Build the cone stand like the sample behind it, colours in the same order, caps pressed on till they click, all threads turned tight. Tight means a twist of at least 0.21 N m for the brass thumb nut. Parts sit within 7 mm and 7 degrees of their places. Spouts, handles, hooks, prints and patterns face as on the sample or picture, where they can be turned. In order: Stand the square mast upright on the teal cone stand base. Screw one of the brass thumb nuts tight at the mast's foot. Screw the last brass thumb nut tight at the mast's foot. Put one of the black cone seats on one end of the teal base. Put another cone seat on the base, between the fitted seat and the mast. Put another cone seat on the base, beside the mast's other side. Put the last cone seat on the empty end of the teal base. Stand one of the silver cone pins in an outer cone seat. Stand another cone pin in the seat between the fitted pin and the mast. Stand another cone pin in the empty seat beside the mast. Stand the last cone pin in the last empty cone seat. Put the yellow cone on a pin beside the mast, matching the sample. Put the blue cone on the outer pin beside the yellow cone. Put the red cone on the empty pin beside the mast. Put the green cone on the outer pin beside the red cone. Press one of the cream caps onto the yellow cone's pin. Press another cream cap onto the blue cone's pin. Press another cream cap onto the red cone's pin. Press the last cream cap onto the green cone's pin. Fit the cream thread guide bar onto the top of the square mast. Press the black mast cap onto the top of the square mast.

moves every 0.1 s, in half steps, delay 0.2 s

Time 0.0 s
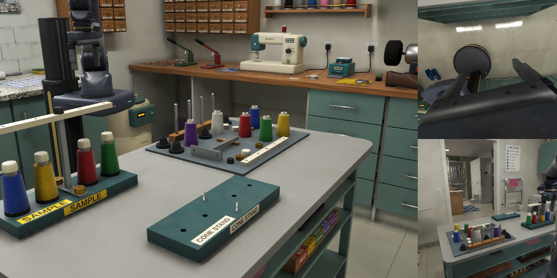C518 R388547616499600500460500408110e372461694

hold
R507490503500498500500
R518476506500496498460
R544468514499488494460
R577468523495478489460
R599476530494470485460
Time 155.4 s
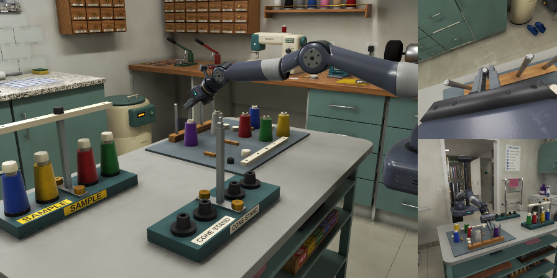C518 R480588628440564548562500578010e585532557

R502462500
R502456500
R502442500
R503434497
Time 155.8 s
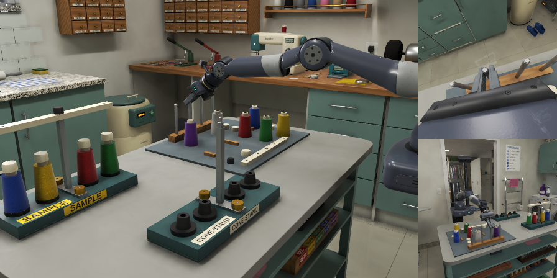C518 R480581628440564548562500578010e586528556

R504418483
R504410464500498500500
R505416433500496500500
R505436406500494500500
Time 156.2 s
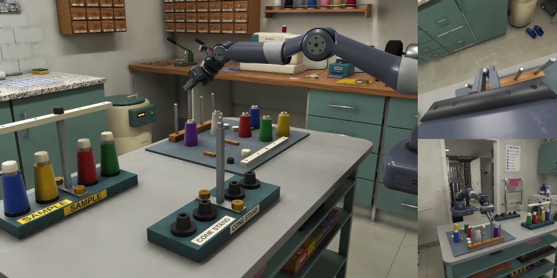C518 R480565625439564548562500579010e588518553

R506460392500492500500
R506476384500492498500
R507488381500492498500
R507496381498490500500
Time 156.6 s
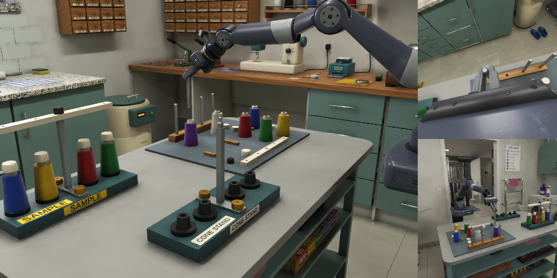C518 R480555602437564545558499582010e593499541

R506498384498490500500
R506498384500490500500
R505498382500490500500
R508496383500490500500
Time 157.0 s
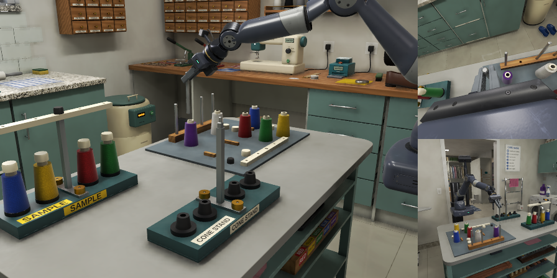C518 R481554579434564540552500585010e596490532

R507496381500490500500
R507498381500488500500
R507498379498488500500
R507496381498488500500
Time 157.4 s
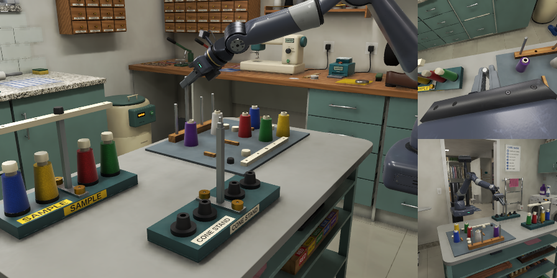C518 R482554549431564535544499590010e599483518

R506498384500490500500
R506496384500490500500
R508496383500488500500
R507498381500488500500
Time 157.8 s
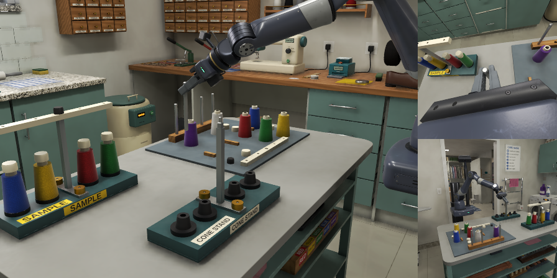C518 R482554526429564530538499593010e601481510

R507498381500488500500
R507496381498488500500
R506496384498490500500
R505498382500490500500
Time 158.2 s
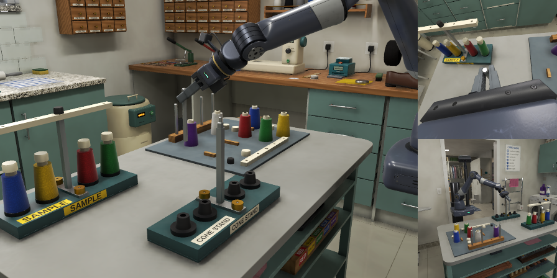C518 R483554500426564523529499596010e602480500

R507498381500490500500
R508496383500490500500
R506498384500492500500
R507500381498492500500
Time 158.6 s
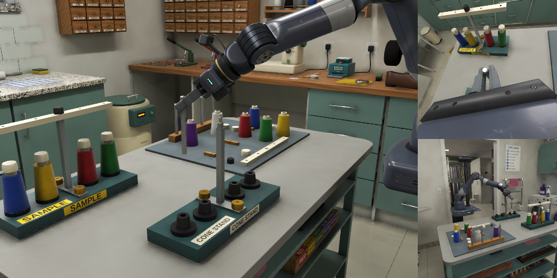C518 R484553474425564518522499597010e602483490

R507506388498492500500
R507510396500494500500
R505520415500496500500
R505526435500496500500
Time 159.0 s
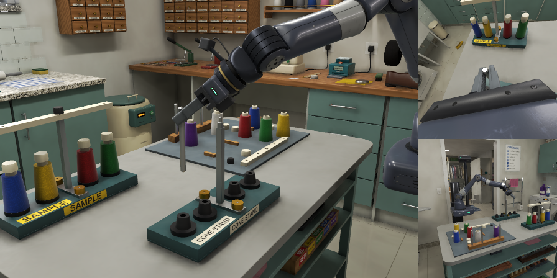C518 R485555445424564513517500599010e600490476

R504528464
R502528483
R501522498
R502514500
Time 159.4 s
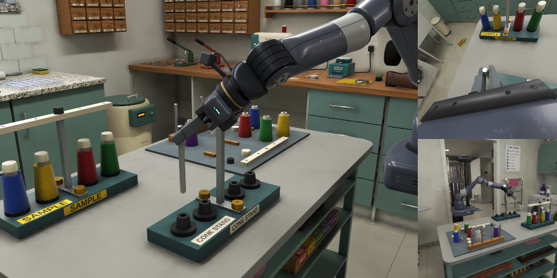C518 R485561435424564512515499599010e599495471

R502504501
hold
hold
hold
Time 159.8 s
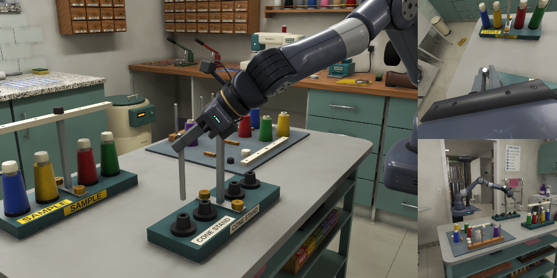C518 R485564435424564512515500599010e598497470

hold
hold
hold
R503498503
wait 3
R500512502
R500524502
R500536502
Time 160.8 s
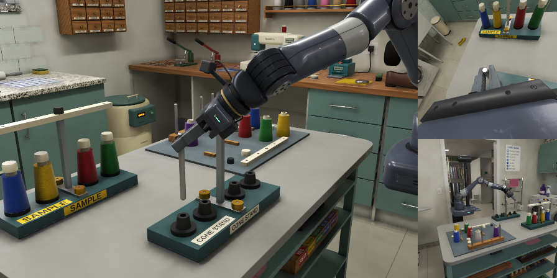C518 R485564435424564512515499599010e598497470

R502538501500500502500
R502530501
R502520500
R502518501
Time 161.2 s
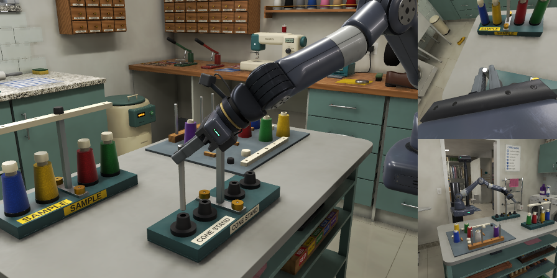C518 R485572435424564512515499599010e596500469

R502516501
R502508501
R502502501
hold
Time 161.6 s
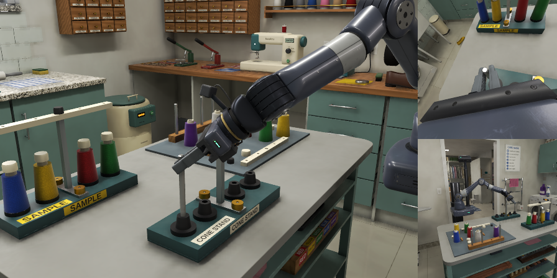C518 R485576435424564512515499599010e595501469

hold
R502516501
R502532501
R500530502
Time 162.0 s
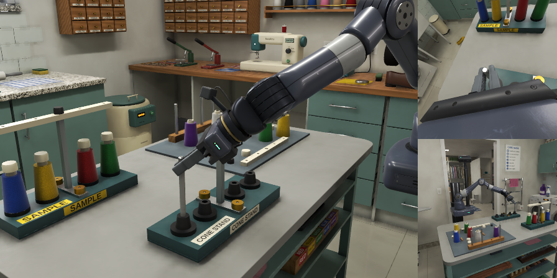C518 R485577435424564512515499599010e595502468

R500520500
R502514501
R502512501
R502510501
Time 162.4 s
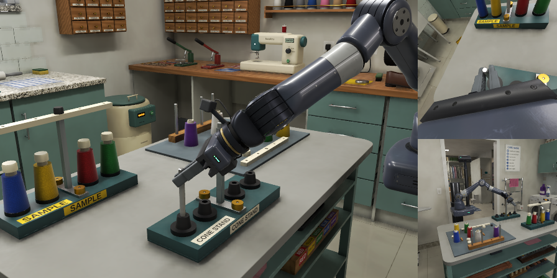C518 R485583435424563512515500599010e593505468

hold
hold
R500510502
R500516502
R500520502
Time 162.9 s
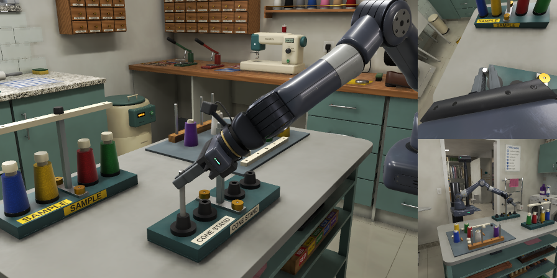C518 R485583435423563512515499599010e593505467

R499522504
R499522504
R499522502
R499522502
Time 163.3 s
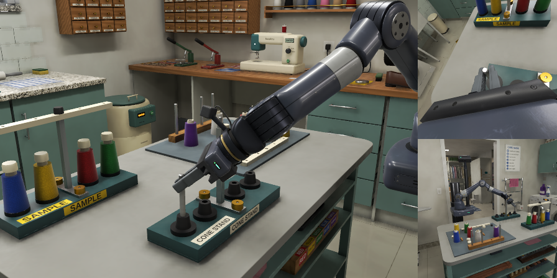C518 R485586435424563512515499599010e593507467

R499520502
hold
hold
R501508504
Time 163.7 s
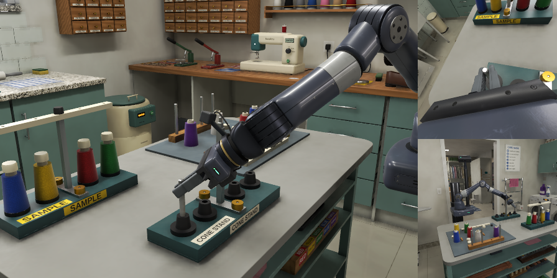C518 R485588435424564512515499599010e592508467

R503502503
R503500503
hold
hold
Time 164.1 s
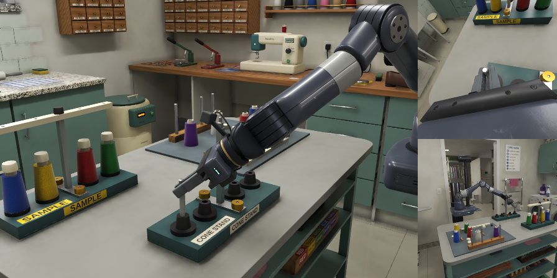C518 R485588435423563512515500599010e592508467

R503500503500500498512
hold
hold
hold
R502498500
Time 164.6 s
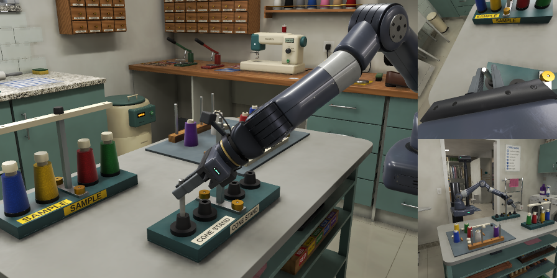C518 R485589436424564511515500599022e592508467

hold
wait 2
R502484501
R503470503
R503456503500502500500
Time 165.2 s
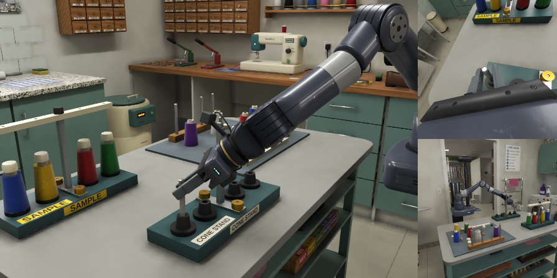C518 R485588435424564512515500599022e592508467

R501446504
R500436508
R499430521500502500506
R497426548500504500500
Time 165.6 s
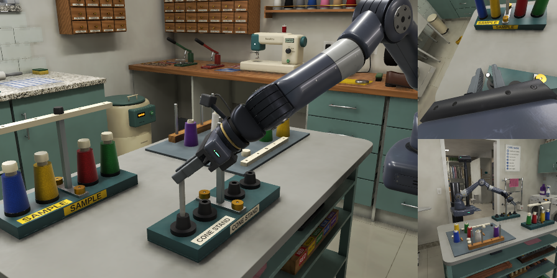C518 R485576436424564512516500599022e595502469

R493428578500504502500
R490444601500506502500
R490466615500508502500
R487484622500510502500
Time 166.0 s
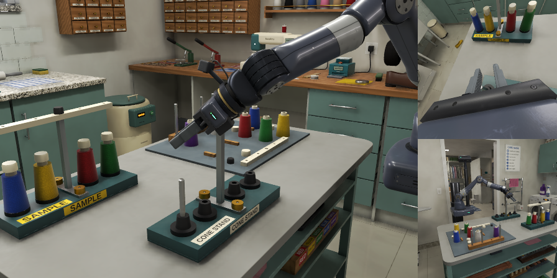C518 R484563449424563514518499598028e597494475

R488492624501510504500
R488496624501510504500
R488498624500512502500
R490498624500512502500
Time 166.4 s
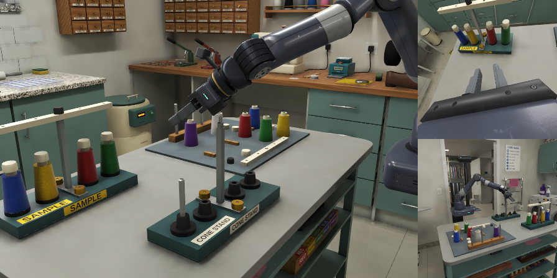C518 R481560475424562520525500597028e598487487

R490498624501512504500
R490496624501512504500
R489498622501512504500
R490498625501512504500
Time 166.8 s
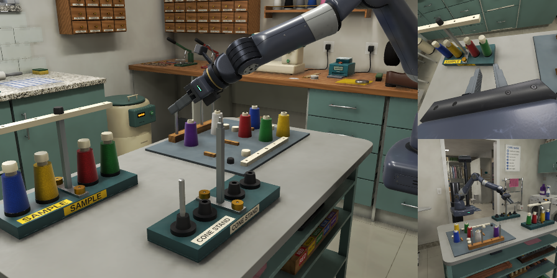C518 R478560506425560528534500594028e597486500

R490496624503512503500
R489496622502512501500
R488498624500512502500
R490498624501512504500
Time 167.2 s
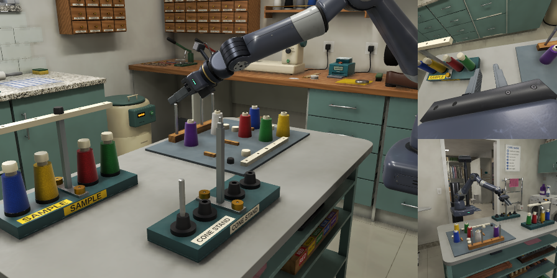C518 R476560530426558534542500591028e595487508

R490496625503514503500
R490496624503512503500
R489498622501510504500
R490496625501510504500
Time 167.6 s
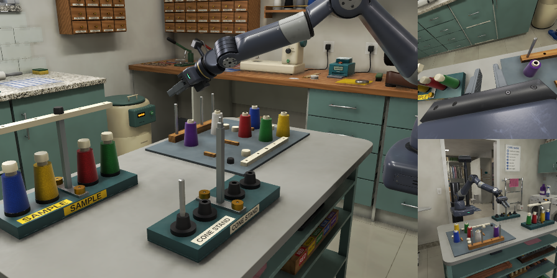C518 R473560557429557541550500586028e592491519

R490496625503510503500
R492500625502510501500
R491506621502510501500
R492520615503508503500
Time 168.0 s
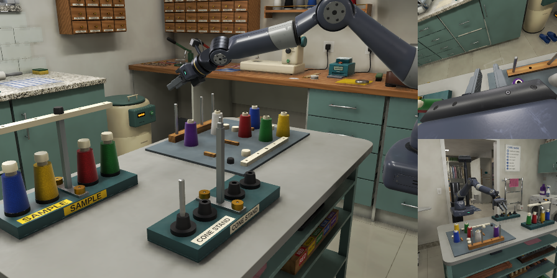C518 R470560584431555547557500583028e588500531

R493538602500506502500
R494550573500506502500
R498554544
R501544520
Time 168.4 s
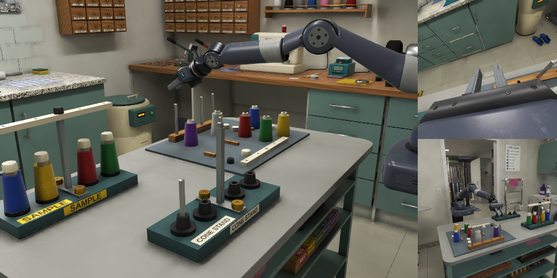C518 R468567608434554551561500579028e584516543

R502530508
R502514500
hold
hold
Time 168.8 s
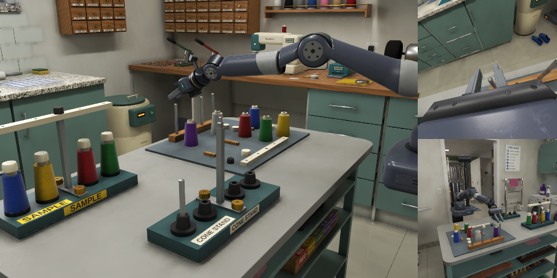C518 R468576613434554552562500578028e582526547

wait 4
R501498498
hold
hold
hold
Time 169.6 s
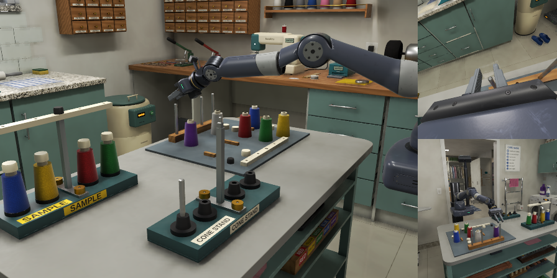C518 R467576612434554552562500578028e582526547

R504504499
R504516499
R502530500
R502540500
R502538500
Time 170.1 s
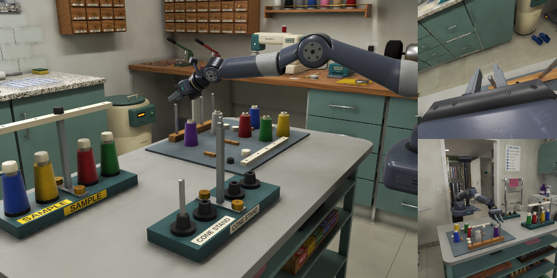C518 R468578612434554552562500579028e581527547

R502530500
R502518500
R504512499
hold
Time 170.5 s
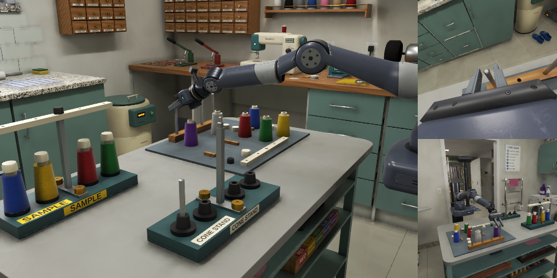C518 R467586612434554552562500579028e580531547

hold
hold
R502498501500500500472
hold
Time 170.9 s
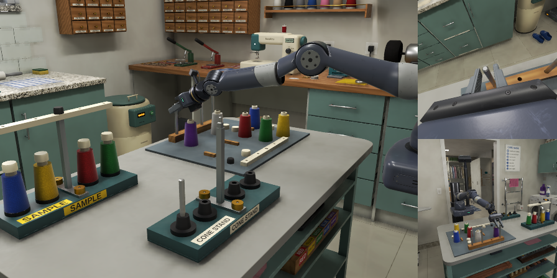C518 R467588612434554552562500579028e580532547

hold
hold
hold
hold
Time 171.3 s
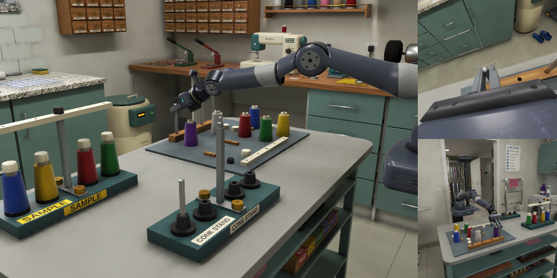C518 R467588612434554552562500579011e580532547

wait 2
R502486500
R502474500
R504462499
R504456499
R504442499
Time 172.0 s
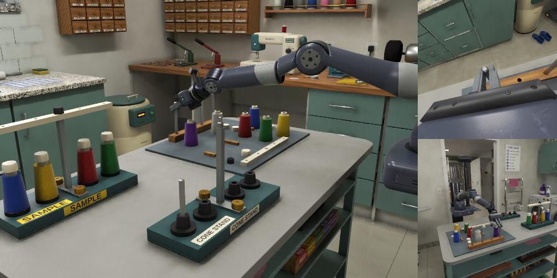C518 R467585612434554552562500579010e581530547

R504436491
R509438461
R516446427500498500500
R522456400500496500500
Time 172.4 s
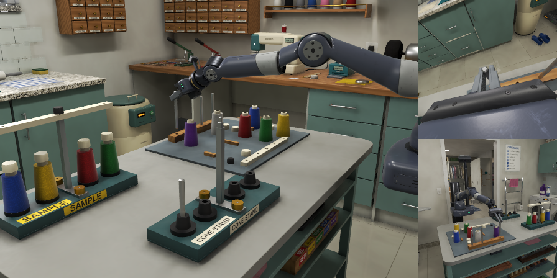C518 R468573610434554552562500579010e583520544

R525472387
R524484384500496500500
R522486384500494500500
R524488384500494498500
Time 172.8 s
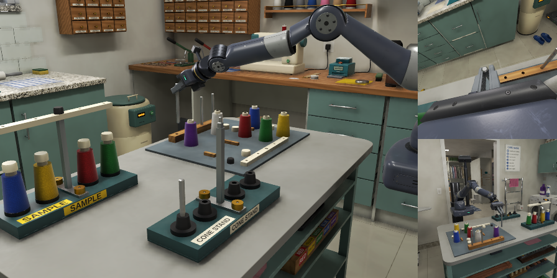C518 R471565591433554551560500580010e586505535

R524488384500494498500
R525488385498494500500
R525488385498494500500
R525488385500494500500
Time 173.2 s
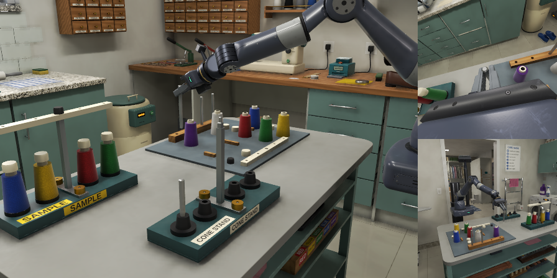C518 R476563565431554548557499582010e591493523

R524488384500494500500
R523488386500494500500
R525488385500492500500
R524488384500492500500
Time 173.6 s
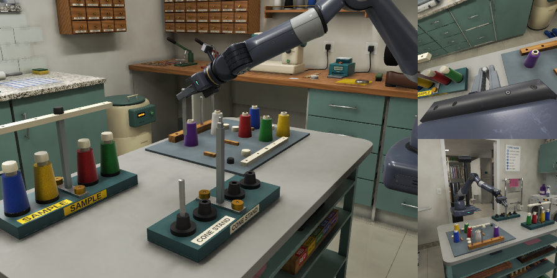C518 R481560539428554545553500585010e596486511

R525488385498494500500
R524488384498494500500
R524490384500494500500
R524488384500494500500
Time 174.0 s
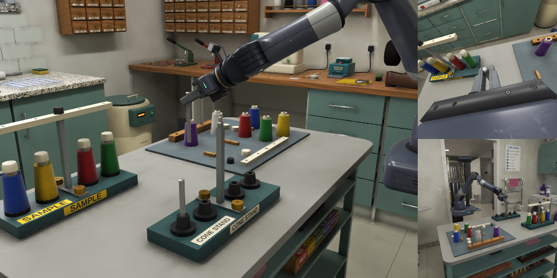C518 R485558514426554541548500588010e600482500

R523488386500494500500
R523488386500494500500
R523490386500494500500
R523494388500494500500
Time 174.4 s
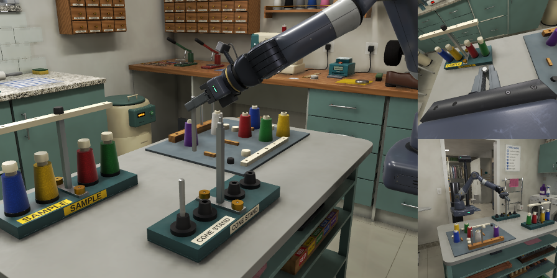C518 R490556484424554537544499590010e604482487

R522502392
R520512407498498500500
R516520428498498500500
R509528461500498500500
